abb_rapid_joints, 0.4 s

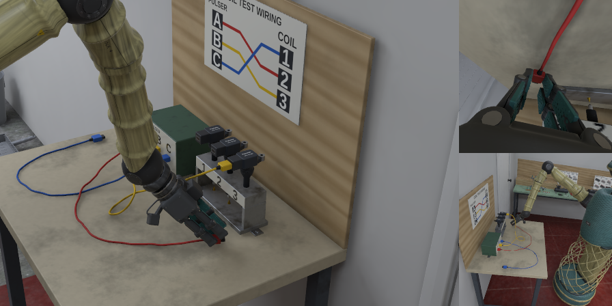R joints 126 26 2 108 -127 -40 144, 768 -496 44, 43 -48 -76, 74 67 0, 21. Torso joints 679. Camera -254 -1248 961, 71 50 -49, 58 -81 2
MoveAbsJ [126.4,26.4,2.2,108.2,-126.8,-39.8,144.0], vmax, fine, tool0;
g_MoveTo 21.0;
Set_torso [678.7];

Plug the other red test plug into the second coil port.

MoveAbsJ [138.3,26.0,-1.5,116.1,-128.3,-35.8,138.3], vmax, fine, tool0;
g_MoveTo 0.2;
